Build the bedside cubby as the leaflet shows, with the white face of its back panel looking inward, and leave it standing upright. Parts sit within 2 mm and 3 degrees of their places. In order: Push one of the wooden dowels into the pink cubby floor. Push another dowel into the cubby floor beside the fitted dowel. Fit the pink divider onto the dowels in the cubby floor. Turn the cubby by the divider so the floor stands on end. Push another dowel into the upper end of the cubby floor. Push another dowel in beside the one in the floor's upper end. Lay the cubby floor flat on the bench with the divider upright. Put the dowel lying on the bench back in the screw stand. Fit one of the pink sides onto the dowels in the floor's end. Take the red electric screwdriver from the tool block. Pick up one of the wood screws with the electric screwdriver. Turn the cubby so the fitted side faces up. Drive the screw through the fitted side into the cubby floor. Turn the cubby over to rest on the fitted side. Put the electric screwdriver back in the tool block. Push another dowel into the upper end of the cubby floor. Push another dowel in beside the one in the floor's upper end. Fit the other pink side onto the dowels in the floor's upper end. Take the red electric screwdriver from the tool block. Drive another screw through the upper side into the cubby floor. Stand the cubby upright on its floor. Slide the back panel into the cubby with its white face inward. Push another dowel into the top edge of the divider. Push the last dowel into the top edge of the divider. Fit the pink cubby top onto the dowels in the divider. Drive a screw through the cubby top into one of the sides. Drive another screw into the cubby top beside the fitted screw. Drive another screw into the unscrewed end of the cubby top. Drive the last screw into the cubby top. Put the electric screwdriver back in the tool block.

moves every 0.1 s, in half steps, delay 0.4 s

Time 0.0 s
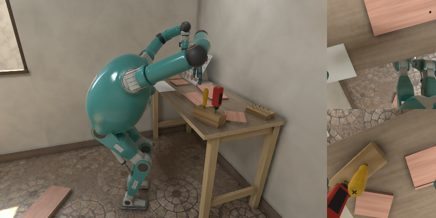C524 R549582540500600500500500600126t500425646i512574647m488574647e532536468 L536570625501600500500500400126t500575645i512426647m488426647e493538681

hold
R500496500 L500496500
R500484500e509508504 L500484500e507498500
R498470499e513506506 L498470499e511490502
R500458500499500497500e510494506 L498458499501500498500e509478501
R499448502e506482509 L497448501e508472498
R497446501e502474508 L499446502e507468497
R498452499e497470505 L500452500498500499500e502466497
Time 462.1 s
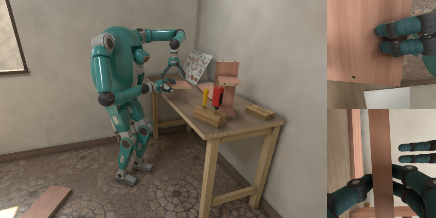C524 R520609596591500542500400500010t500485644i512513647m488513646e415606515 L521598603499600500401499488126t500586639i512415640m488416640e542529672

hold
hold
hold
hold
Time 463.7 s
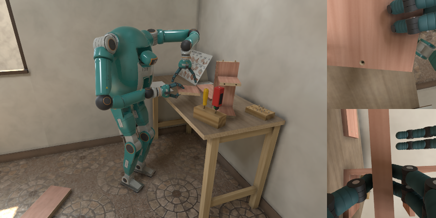C524 R528609575595500532500400500010t500485644i512513647m488513646e415606508 L539598596500600500400500499126t500574645i512428646m488425646e555528666

L540464503501446513500t500493500i500511500m500511500
L540464503501446513500t500490500i500512500m500511500
R501494497 L540464503501448513500t500490500i500512500m500511500e495480507
R512474480500502496500 L539464501501448513500t500491500i500512500m500511500
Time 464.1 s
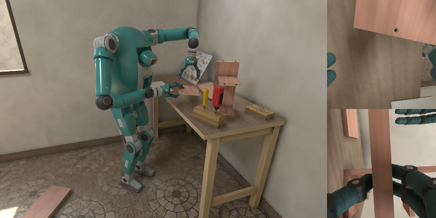C524 R528609574595500532500400500010t500485644i512513647m488513646e415606508 L548593603492600499404492473112t500569646i512441647m488439647e552525678

R522450461499504494500 L539464501501448513500t500491500i500512500m500511500
R531432449500506491500 L539464501501448513500t500491500i500505500m500511500
R535424444500510491500e535464456 L539466501502448512500t500490500i500505500m500505500
R537420443498512492500e541460454 L538466499501448513500t500490500i500503500m500505500
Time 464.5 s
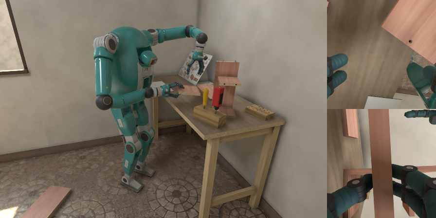C524 R529607573595499531499400500010t500485644i512513647m488513646e416605506 L556585603483598494424483438087t500558646i512455647m488452647e551521680

R540418444499514494500e543460462 L538466499501448513500t500490500
R544420448502516495500e549462468 L538466499501448513500t500491500
R550418454503514496500e556458473 L537466498501448513500t500499499i500504499m500505499
R558422461502512499500e565454478 L538468495502448515500t500498500i500501500m500501500
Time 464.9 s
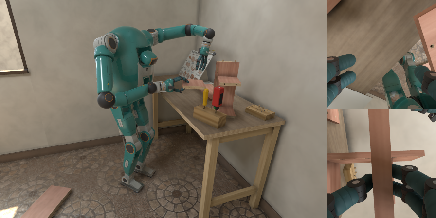C524 R537591561597494525494400501010t500485644i512513647m488513646e424597497 L565577603476596486456477413067t500546646i512462647m488461647e550520681

R565422469503512501500t500540472e574450482 L539466492502448515500t500496500i500503500m500503500
R570426482501508502500 L538468490502448515500t500490499i500505500m500505500
R575426495501504502500 L536470487503448514500t500499500i500499500m500499500
R580428504502502503500 L535468485503448514500
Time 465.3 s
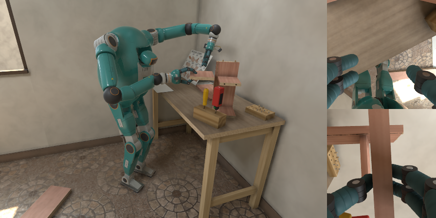C524 R548574550599492515492400500010t500485644i512513647m488513646e436587490 L573569602473593477496475403058t500540646i512465646m488465646e550518680

R580434508500500504500 L536470482503448514500
R579436515498498505500e577426512 L536472478503448514500t500501500
R578442521498496505500e573424517 L534470474503448514500
R569462521500496504500 L535470472503448514500
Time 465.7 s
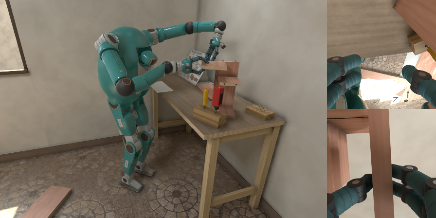C524 R567557548599495510495400499010t500485644i512513647m488513646e454575490 L582561599474590466542479412054t500536646i512465646m488465647e551516677

R554490516500496504500 L534474470503448514500
R532516508 L533474465503448514500
R510530501 L532472464503448514500
R499526498t500540473i500462475m500463475 L531474460504448516500
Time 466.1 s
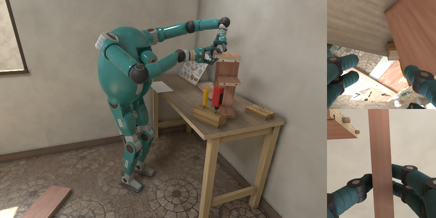C524 R583547553599499513499400499010t500485644i512513647m488513646e470561494 L590555593478589459575488435055t500537646i512465646m488464647e552514672

L531476460503450514500
L527480462504454511500
L524482469503462510500
L516486475502470508500
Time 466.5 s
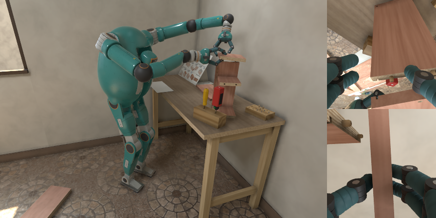C524 R586552553599500514500400500010t500485644i512513646m488513646e472563496 L596550586484588455593499464055t500537646i512465646m488464647e553511663

L511492483501478506500
L507496492501488502500
hold
L500498500500500500500
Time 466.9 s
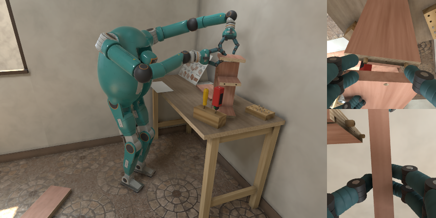C524 R586552553599500514500400500010t500485644i512513646m488513646e472563496 L602546578490588453600508495055t500537646i512465646m488464647e553509655

hold
L499500498
hold
hold
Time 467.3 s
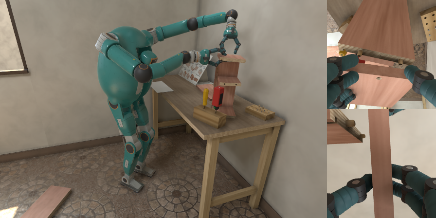C524 R586552553599500514500400500010t500485644i512513646m488513646e472563496 L603545577492588453600509498055t500537646i512465646m488464647e553509654

hold
R499510503499500494500
R498520505499500489500
R497524504501500490500
R499514503501500490500
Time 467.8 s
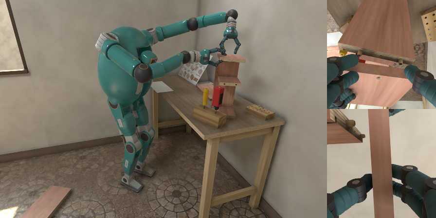C524 R586552553599500514500400500010t500485644i512513646m488513646e472563496 L602545577491588453600509498055t500537646i512465646m488464647e553509654

R498508501
hold
R500498500499500498500
hold
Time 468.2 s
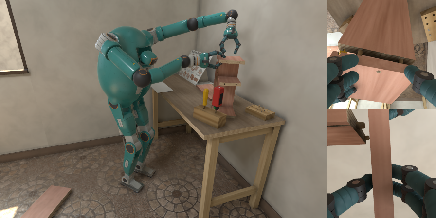C524 R585556554599493514493400499010t500485644i512513646m488513646e469571500 L602545577491588453600509498055t500537646i512465646m488464647e553509654

R500500500
hold
hold
hold
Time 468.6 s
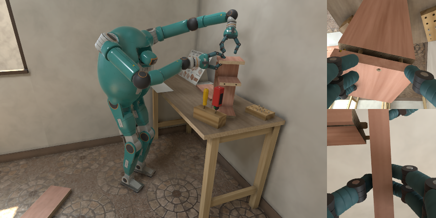C524 R585556554599492514492400500010t500485644i512513646m488513646e469572500 L602545577491588453600509498055t500537646i512465646m488464647e553509654

R498500501t500540474m500463474 L496500480500502500500
R498502501502500499500 L493500458
R499506498 L492502449500502500500
R501506497 L494504456500502500500
L496514472
L499522489
